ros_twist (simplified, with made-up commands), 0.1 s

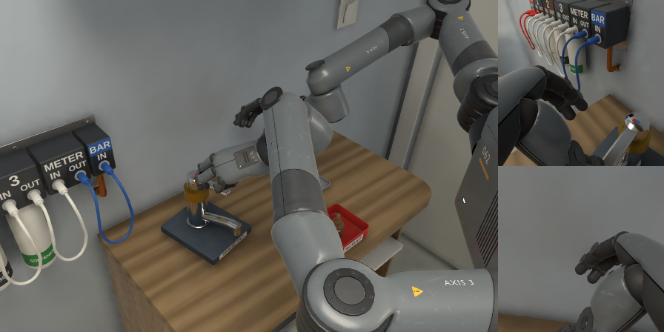R 571 -320 188, 58 21 -79, 61 -76 25, 67, tips 16 5 123, 27 88 125, 6 88 125, -16 88 121. L 588 -89 231, 31 -42 -85, -85 -53 -5, 58, tips 17 -9 123, 27 -84 125, 6 -84 125, -13 -40 66. Base. Camera 435 595 796, 11 -78 -61, -99 -16 2

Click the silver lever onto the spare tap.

finished: true
